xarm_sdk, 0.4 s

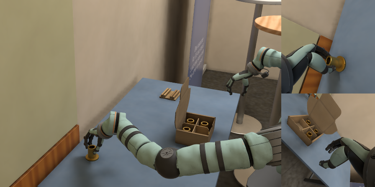R 424 -269 172, 0 0 -100, 91 42 0, 39, tips 12 14 104, 18 65 105, 3 65 105. L 715 340 43, 17 21 -96, -97 19 -13, 27, tips 13 -20 104, 18 -59 105, 4 -59 105. Base. Camera -170 1154 832, 57 -71 -42, -77 -64 4
right.set_servo_cartesian([424.0, -268.9, 172.3, -180.0, 0.1, 115.1])
right.set_gripper_position(406)
right.move_thumb(12.3, 13.7, 104.3)
right.move_index(18.2, 64.6, 105.3)
right.move_middle(3.0, 65.0, 105.2)
left.set_servo_cartesian([714.9, 339.6, 42.5, -172.0, 13.9, -99.0])
left.set_gripper_position(283)
left.move_thumb(12.5, -19.7, 104.0)
left.move_index(18.2, -59.4, 105.2)
left.move_middle(3.7, -58.9, 104.6)
base.move(0.0, 0.0, 0.0)

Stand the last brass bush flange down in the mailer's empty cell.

right.set_servo_cartesian([424.1, -269.1, 172.2, -180.0, 0.1, 115.1])
right.set_gripper_position(404)
right.move_thumb(12.5, 13.6, 104.3)
right.move_index(18.1, 64.7, 105.3)
left.set_servo_cartesian([715.7, 339.3, 53.2, -172.0, 13.9, -99.0])
left.set_gripper_position(115)
left.move_thumb(14.5, -34.7, 100.0)
left.move_index(17.2, -46.4, 102.2)
left.move_middle(3.7, -53.9, 103.6)
